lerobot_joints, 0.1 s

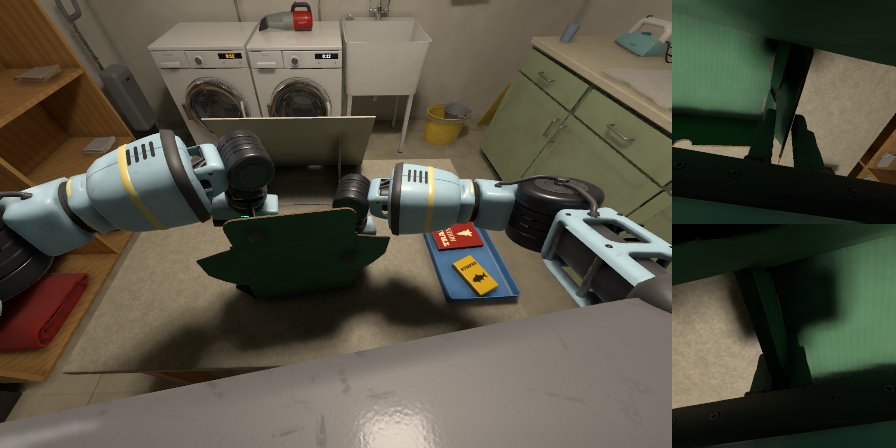R joints 89 26 -92 91 71 -79 -112, 478 -103 22, 0 1 -100, 3 100 1, 9. L joints 99 22 -88 94 76 -103 -110, 483 120 135, 0 26 -97, 1 97 26, 19. Torso joints 464. Base. Head -10 52. Camera 151 -14 575, 61 -11 -78, -18 -98 0
{"right_j1.pos": 88.7, "right_j2.pos": 26.1, "right_j3.pos": -91.5, "right_j4.pos": 91.2, "right_j5.pos": 71.5, "right_j6.pos": -79.4, "right_j7.pos": -111.6, "right_grip.pos": 9, "left_j1.pos": 99.3, "left_j2.pos": 22.0, "left_j3.pos": -88.2, "left_j4.pos": 93.6, "left_j5.pos": 76.0, "left_j6.pos": -102.6, "left_j7.pos": -109.6, "left_grip.pos": 17, "t1.pos": 463.8, "forward.pos": 0.0, "left.pos": 0.0, "turn_left.pos": 0.0, "pan.pos": -10.2, "tilt.pos": 51.6}

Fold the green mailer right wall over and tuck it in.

{"right_j1.pos": 88.5, "right_j2.pos": 25.9, "right_j3.pos": -91.8, "right_j4.pos": 90.8, "right_j5.pos": 71.4, "right_j6.pos": -79.5, "right_j7.pos": -111.7, "right_grip.pos": 7, "left_j1.pos": 99.2, "left_j2.pos": 22.0, "left_j3.pos": -88.1, "left_j4.pos": 93.5, "left_j5.pos": 76.0, "left_j6.pos": -102.5, "left_j7.pos": -109.5, "left_grip.pos": 20, "t1.pos": 463.6, "forward.pos": 0.0, "left.pos": 0.0, "turn_left.pos": 0.0, "pan.pos": -10.1, "tilt.pos": 51.5}
